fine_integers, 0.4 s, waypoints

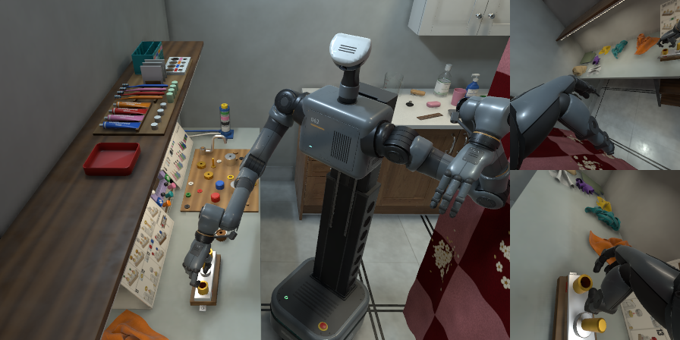R 668 -99 103, 0 1 -100, 98 22 0, 19, tips 18 22 108, 26 71 109, 6 44 67, -13 41 59. L 267 442 544, 0 0 -100, -100 0 0, 96, tips 17 13 122, 29 -106 123, 6 -107 125, -18 -107 121. Base. Camera 1124 593 1158, -58 -56 -60, -69 72 0
66782,-9899,10269,-19601,-24476,-133,1875,1755,2225,10766,2617,7102,10904,560,4399,6691,-1336,4126,5918,26669,44165,54446,22196,-22183,31,9600,1692,1269,12195,2906,-10599,12348,560,-10691,12459,-1799,-10701,12099,0,0,0

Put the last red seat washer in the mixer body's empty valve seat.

62078,-15955,14513,-18876,-25076,-159,1799,1760,2184,10793,2613,7017,10865,560,4350,7353,-1327,4033,6585,26577,44110,54486,22205,-22191,33,9600,1692,1269,12195,2906,-10598,12349,560,-10689,12459,-1799,-10703,12099,-5,0,-2
